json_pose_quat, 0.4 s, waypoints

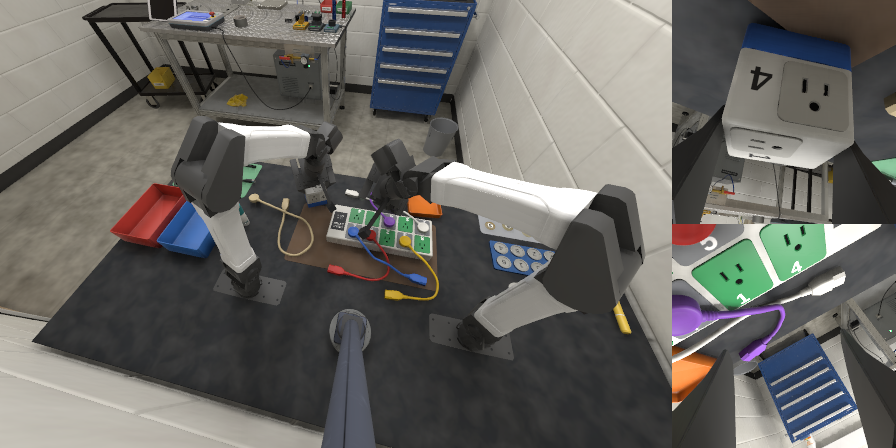R 341 -7 114, 60 21 -78, 9 94 32, 75. L 406 196 62, 44 26 -86, -50 87 1, 75. Camera -91 15 633, 54 12 -83, 21 -98 0
{"right": {"position": [0.341, -0.007, 0.114], "rotation": [0.304, 0.092, 0.938, 0.140], "gripper": 0.075}, "left": {"position": [0.406, 0.196, 0.062], "rotation": [0.254, -0.248, 0.932, 0.071], "gripper": 0.075}}

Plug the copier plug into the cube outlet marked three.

{"right": {"position": [0.339, 0.023, 0.106], "rotation": [0.321, 0.018, 0.938, 0.125]}, "left": {"position": [0.381, 0.204, 0.106], "rotation": [0.255, -0.245, 0.933, 0.069]}}
